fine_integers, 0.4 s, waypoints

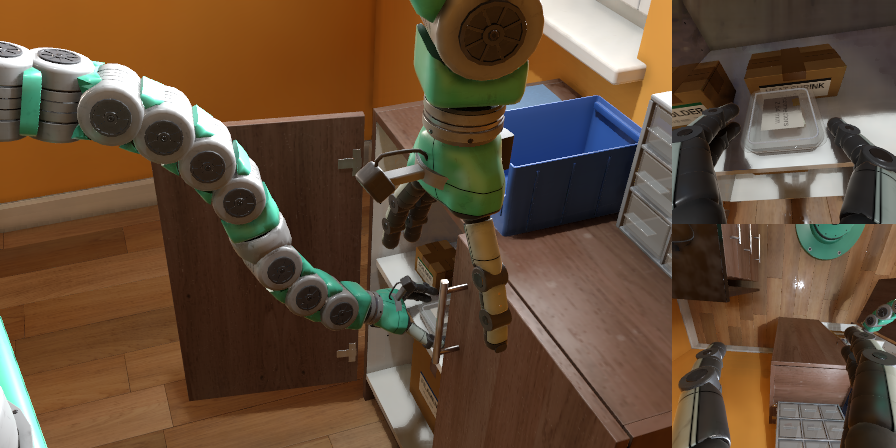R 488 -420 617, 0 0 -100, 8 100 0, 126, tips 0 -75 146, 12 74 147, -12 74 147. L 867 25 26, 88 -17 -44, -26 -95 -16, 98, tips 0 58 146, 12 -57 147, -12 -57 147. Camera 145 -816 1056, 41 69 -60, 86 -51 0
48774,-41954,61686,1183,31393,-1,12610,0,-7489,14559,1151,7363,14674,-1152,7363,14674,86662,2522,2637,26180,-4766,16598,9813,0,5810,14560,1151,-5690,14709,-1152,-5737,14665

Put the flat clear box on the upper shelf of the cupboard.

48767,-41956,61681,1183,31394,1,12610,0,-7487,14559,1151,7360,14675,-1151,7360,14675,80023,3787,4638,26181,-4766,16597,9810,0,5872,14542,1152,-5733,14703,-1151,-5755,14664
